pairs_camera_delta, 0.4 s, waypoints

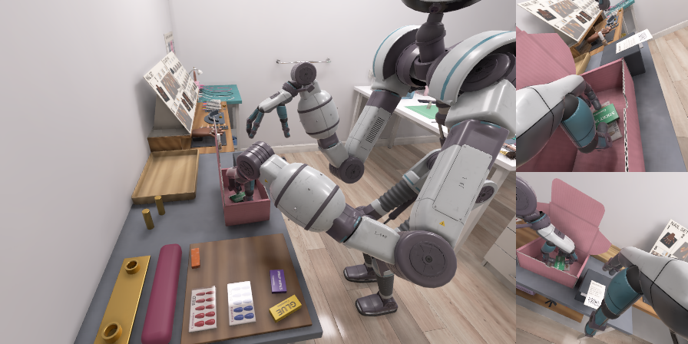R 45 -150 970, -5 90 43, -99 2 -16, 119, tips 21 -14 152, 30 130 154, 6 130 155. L -62 92 889, -2 83 56, 60 46 -66, 19, tips 25 -31 133, 26 -84 136, 9 -55 79. Base. Camera 1375, 0 -84 -54

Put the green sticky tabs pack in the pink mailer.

R: position x=+1 y=+0 z=+0 rotation rx=+0.6 ry=+0.7 rz=-0.1 thumb thumb_x=+0 thumb_y=+0 thumb_z=+0 middle middle_x=+0 middle_y=+0 middle_z=+0 | L: position x=+0 y=+2 z=+2 rotation rx=-0.1 ry=+0.0 rz=+0.2 grip=-15 thumb thumb_x=+0 thumb_y=-4 thumb_z=-2 index index_x=+1 index_y=+6 index_z=-2 middle middle_x=+0 middle_y=+0 middle_z=+0 | base forward=+0 left=-1 turn_left=+0.0
